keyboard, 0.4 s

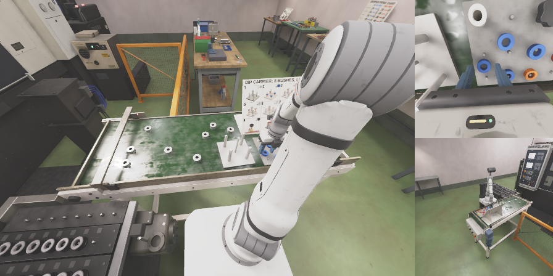R 296 560 417, 0 100 -1, 100 0 10, 46. Base. Head -6 48. Camera 597, 0 74 67, 100 0 0

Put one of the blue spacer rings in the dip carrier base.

> f9 s1
